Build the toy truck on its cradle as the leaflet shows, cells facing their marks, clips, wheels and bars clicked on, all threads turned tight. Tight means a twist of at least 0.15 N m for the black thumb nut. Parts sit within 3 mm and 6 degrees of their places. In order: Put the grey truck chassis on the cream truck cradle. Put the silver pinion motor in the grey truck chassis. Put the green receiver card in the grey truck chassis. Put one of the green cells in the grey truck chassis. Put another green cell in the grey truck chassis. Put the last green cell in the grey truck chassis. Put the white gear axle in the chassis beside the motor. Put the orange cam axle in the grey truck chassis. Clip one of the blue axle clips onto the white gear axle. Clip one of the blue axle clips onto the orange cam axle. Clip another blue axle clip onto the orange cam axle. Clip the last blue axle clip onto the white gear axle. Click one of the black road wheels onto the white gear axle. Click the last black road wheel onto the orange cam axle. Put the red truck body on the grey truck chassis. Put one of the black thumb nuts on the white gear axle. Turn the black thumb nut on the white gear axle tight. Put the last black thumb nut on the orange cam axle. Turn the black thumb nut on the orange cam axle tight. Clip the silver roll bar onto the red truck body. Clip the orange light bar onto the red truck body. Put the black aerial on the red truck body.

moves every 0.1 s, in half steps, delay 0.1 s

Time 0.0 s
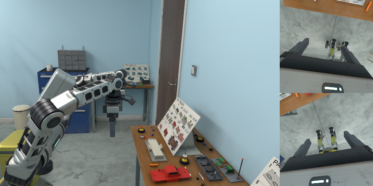C515 R471605459500600500507500400110e422566408 L470613557500600500507500400110e403578574

hold
R500498500 L500498500
R500490500e500490500 L500490500e500490500
R500480500e500478500 L500480500e500478500
R500472500e500468500 L500470500e500470500
R500464500e500464500 L500464500e500464500
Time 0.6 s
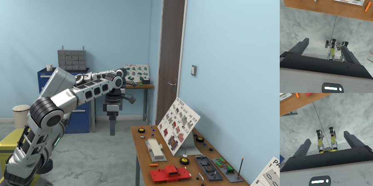C515 R471602459500600500507500400110e422564408 L470611557500600500507500400110e403576574

R500454500e499460502 L500456500e501460498
R500450500e501460503 L500450500e501458496
R500452500e501460503 L500452500e501458496
R500458500e500460500 L500458500e501460498
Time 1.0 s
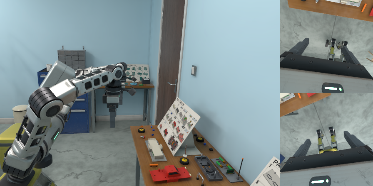C515 R471592458500600500507500400110e422556408 L470601557500600500507500400110e403567574

R500462500e500460500 L500462500e500460500
R500464500e501460498 L500464500e499460502
R500462500e501460498 L500462500e499460502
R500458500e500460500 L500458500e500460500
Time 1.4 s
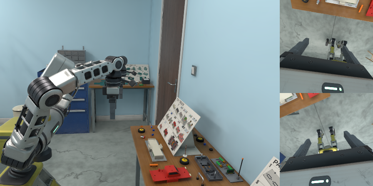C515 R471584459500600500507500400110e422547408 L470593557500600500507500400110e403558574

R500460500e500460500 L500460500e500460500
R500460500e500460500 L500460500e500460500
R500462500e500460500 L500462500e500460500
R500460500e500460500 L500460500e500460500
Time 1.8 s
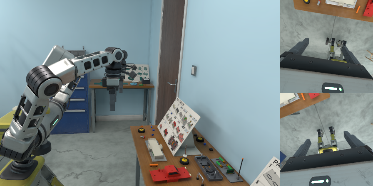C515 R471574458500600500507500400110e422538408 L470583557500600500507500400110e403549574

R500458500e500460500 L500458500e500460500
R500462500e500460500 L500462500e500460500
R500464500e500460500 L500464500e500460500
R500458500e500460500 L500460500e500460500
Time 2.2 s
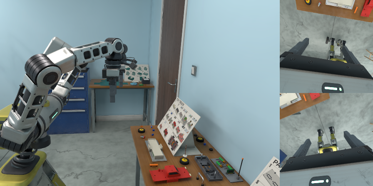C515 R471565458500600500507500400110e422529408 L470574557500600500507500400110e403540574

R500458500e500460500 L500458500e500460500
R500462500e500460500 L500460500e500460500
R500462500e500460500 L500460500e500460500
R500462500e500460500 L500462500e500460500
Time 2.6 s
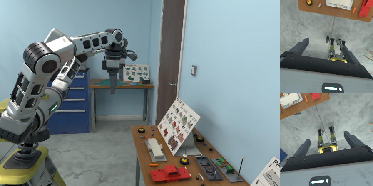C515 R471556458500600500507500400110e422520408 L470565557500600500507500400110e403531574

R500462500e500460500 L500462500e499462502
R500466500e501460498 L500466500e499462504
R500474500e499462496 L500476500e498466506
R500484500e501476498 L500484500e499478504
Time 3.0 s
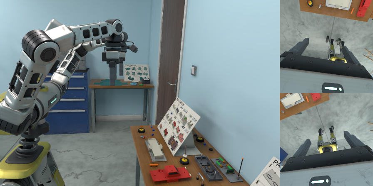C515 R471548459500600500507500400110e422511408 L470557557500600500507500400110e403522574

hold
hold
hold
R500498500
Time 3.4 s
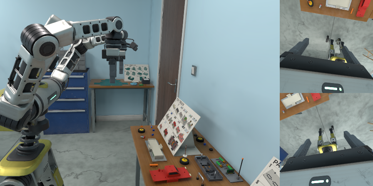C515 R471546459500600500507500400110e422508408 L470555557500600500507500400110e403519575

hold
hold
B504500506
B510500517
B517500529
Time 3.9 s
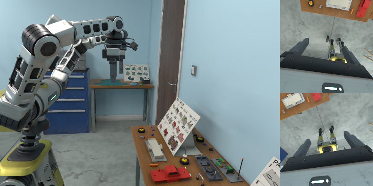C515 R472546460500600500509500400110e423508408 L470554559500600500508500400110e403519575

L503502503 B523501539
R503500503 B529502549
L499500502 B534502558
B538502565
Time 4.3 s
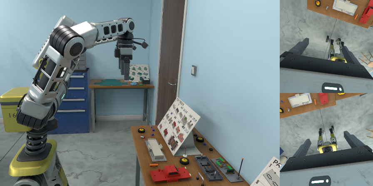C515 R484546475500600500522500402110e440508416 L469555573500600500521500402110e400519579

B541502570
L499500502 B543503574
B544503576
B544503575
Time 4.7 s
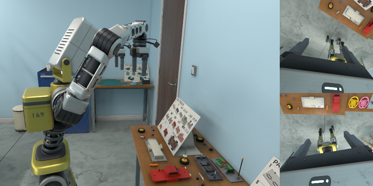C515 R499546503500600500543500410110e468508436 L462555595500600500542500409110e394519586

B543503573
B540503569
B537503564
B533502556
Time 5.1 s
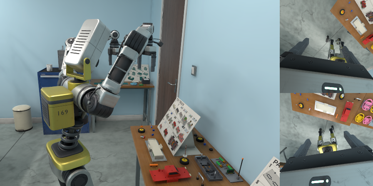C515 R507546534500600500562500421110e493508462 L451555616500600500561500421110e386519592

B528501547
B522501538
L501498497 B515500527
B508500515
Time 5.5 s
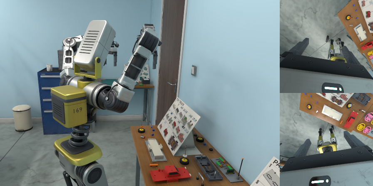C515 R509546554500600500572500431110e506508483 L442555628500600500572500430110e381519595

R500498496 L503500496
hold
R501500497
hold
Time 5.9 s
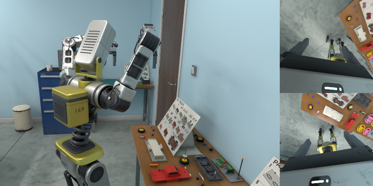C515 R509546556500600500573500432110e507508486 L441555628500600500573500431110e380519595

hold
hold
hold
R500494500500510500500e505502502
R502490499500522500500e511506503
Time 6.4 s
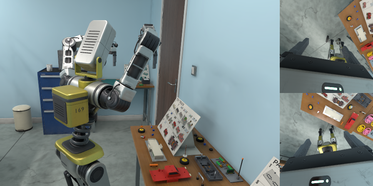C515 R509546556500600500572500431110e507508486 L441555628500600500573500431110e380519595

R503492494500540500500e515508499
R508498489500556500500e511504492
R513512482500566500500e516504483
R517526477500568500500e522506473
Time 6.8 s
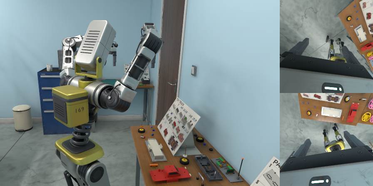C515 R510545554500600500544500410110e510509485 L441555628500600500573500431110e380519595

R521542471500568500500e531512465
R523554467500568500500e543522461
R526562464500568500500e549530460
R528566463500568500497e547530457
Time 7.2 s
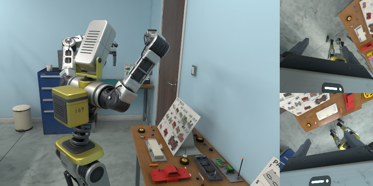C515 R515555548501600500493500400110e517512478 L441555628500600500573500431110e380519595

R527568461500570500500e545534458
R527568461500570500500e542538459
R527568461500568500500e541544462
R528570463500568500500e534540461
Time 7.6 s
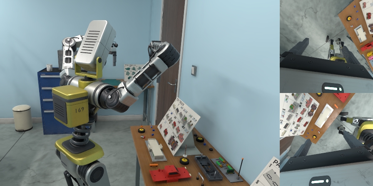C515 R521570539500600500443500418107e527520469 L441555628500600500573500431110e380519595

R528570463500568500500e531540461
R529568462500570500500e529544462
R532568462498570501500e530550463
R533566464498568501497e527550465
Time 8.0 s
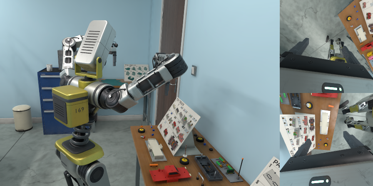C515 R527586530500600500409500458107e535529460 L441555628500600500573500431110e380519595

R537564467500568500500e522550465
R539564468500568500500e521552466
R543562470500568500500e520556469
R547560473500568500500e516556471
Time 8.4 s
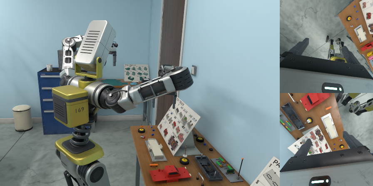C515 R535599524500600500400500503104e540541452 L441555628500600500573500431110e380519595

R551560473499570498500e512554471
R555558475499570498497e508548477
R556556477500568500500e505540479
R558554478500568500500e504540482
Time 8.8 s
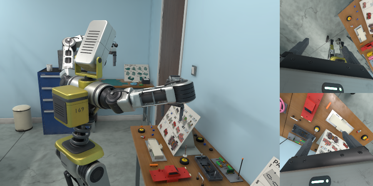C515 R547614518500600500419500559101e543553446 L441555628500600500573500431110e380519595

R561554479499568498500
R562556480499568498500
R562556480499568498500
R561554479500568500500
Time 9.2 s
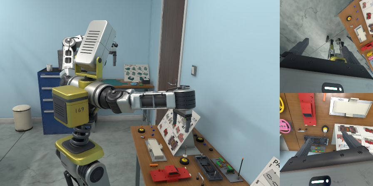C515 R561626513500600500460500592101e544560444 L441555628500600500573500431110e380519595

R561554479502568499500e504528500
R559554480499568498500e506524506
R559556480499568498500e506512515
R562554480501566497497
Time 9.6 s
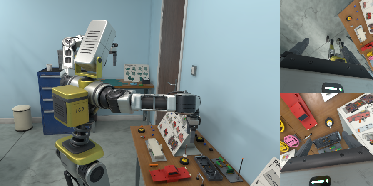C515 R575639508499600500512500599101e545565445 L441555628500600500573500431110e380519595

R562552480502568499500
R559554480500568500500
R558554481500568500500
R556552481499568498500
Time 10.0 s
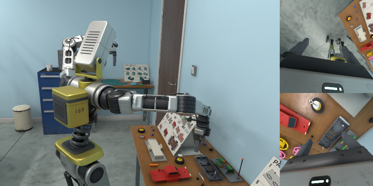C515 R588651504499600500561500579098e547568450 L441555628500600500573500431110e380520595

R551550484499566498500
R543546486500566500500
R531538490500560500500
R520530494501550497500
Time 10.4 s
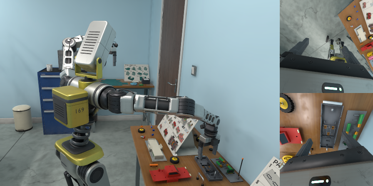C515 R598661501499600500590501544098e549575458 L441555628500600500573500431110e380520595

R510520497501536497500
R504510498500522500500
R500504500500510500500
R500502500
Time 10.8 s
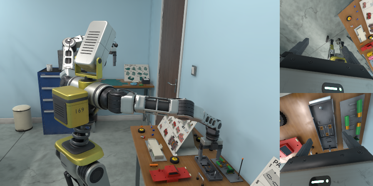C515 R601666500500600500599500515098e549578461 L441555628500600500573500431110e380520595

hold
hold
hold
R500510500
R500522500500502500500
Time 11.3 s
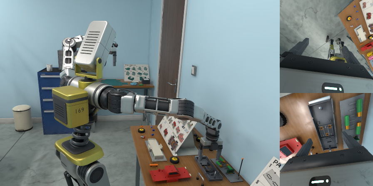C515 R601666500500600500599500515098e549578461 L441555628500600500573500431110e380520595

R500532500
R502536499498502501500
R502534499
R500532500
